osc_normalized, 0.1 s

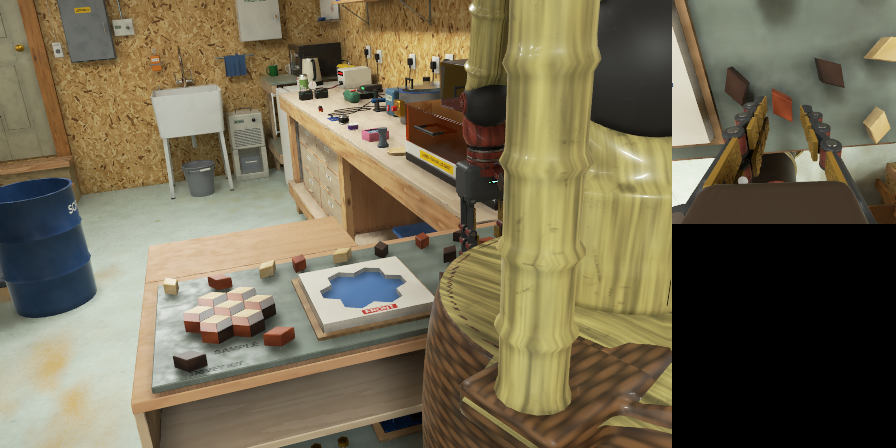R 410 -241 71, 0 0 -100, -35 -93 0, 38. Base. Camera -221 449 499, 80 -49 -35, -55 -83 -7

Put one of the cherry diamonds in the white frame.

[-0.001, 0.007, -0.030, 0.000, 0.000, 0.000, 0.43, 0.000, 0.000, 0.000]
